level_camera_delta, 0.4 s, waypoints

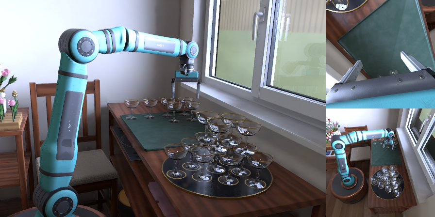R 119 323 1511, 0 100 0, -100 0 1, 110. Base. Camera 1295, 1 25 97, 100 -3 0

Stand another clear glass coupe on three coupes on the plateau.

R475545655500536500500 B500500500
